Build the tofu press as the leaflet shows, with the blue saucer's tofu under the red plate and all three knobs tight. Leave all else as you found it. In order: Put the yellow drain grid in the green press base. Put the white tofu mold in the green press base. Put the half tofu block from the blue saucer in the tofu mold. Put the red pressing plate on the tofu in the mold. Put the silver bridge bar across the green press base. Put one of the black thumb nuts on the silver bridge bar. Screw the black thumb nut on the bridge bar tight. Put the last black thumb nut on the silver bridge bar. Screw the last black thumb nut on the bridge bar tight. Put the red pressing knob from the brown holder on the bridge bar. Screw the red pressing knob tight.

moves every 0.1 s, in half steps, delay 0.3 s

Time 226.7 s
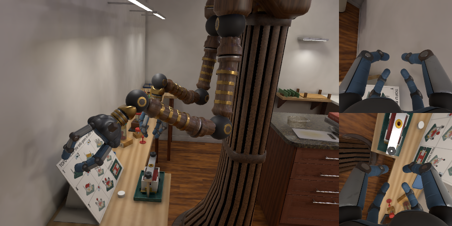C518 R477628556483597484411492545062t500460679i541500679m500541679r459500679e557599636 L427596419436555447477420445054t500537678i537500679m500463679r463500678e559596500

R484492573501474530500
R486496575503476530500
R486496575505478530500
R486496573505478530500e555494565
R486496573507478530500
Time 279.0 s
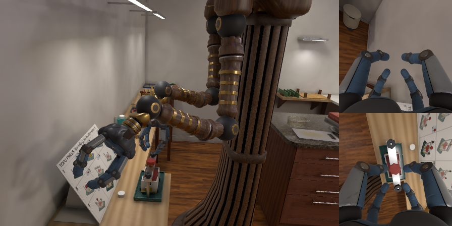C518 R484631516483595475444512582066t500458679i543500679m500543679r457500679e567592609 L443596398443554438474417451054t500537678i537500679m500463679r463500678e564595496

R519482527467498518500e496522626
R524478535467498518500
R530468543467500518500
R534462548471500517500e512500621
R532462546477498515500e521494599
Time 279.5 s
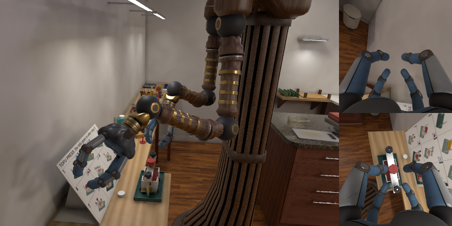C518 R488625522466577447440525576066t500458679i543500679m500543679r457500679e566600644 L443596398443554438474417451054t500537678i537500679m500463679r463500678e564595496

R524472537483500511500e519494571
R517480525488500505500
R509490512
R504498504498500502500
hold
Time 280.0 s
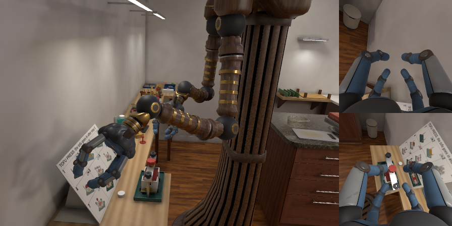C518 R495616531458562434436531571066t500458679i543500679m500543679r457500679e570599668 L443596398443554438474417451054t500537678i537500679m500463679r463500678e564595496

hold
hold
hold
R504498502
hold
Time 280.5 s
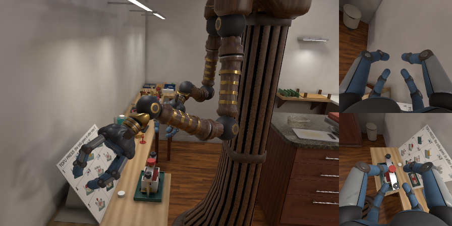C518 R495615532457561433436532570066t500458679i543500679m500543679r457500679e570599670 L443596398444554438474417451054t500537678i537500679m500463679r463500678e564595496

hold
hold
hold
hold
hold
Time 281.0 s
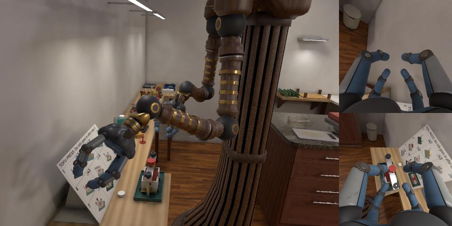C518 R495615532457561433436532570066t500458679i543500679m500543679r457500679e570599670 L443596398444554438474417451054t500537678i537500679m500463679r463500678e564595496

hold
hold
hold
hold
hold
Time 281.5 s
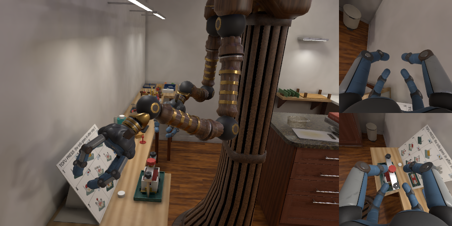C518 R495615532457561433436532570066t500458679i543500679m500543679r457500679e570599670 L443596398443554438474417451054t500537678i537500679m500463679r463500678e564595496

done
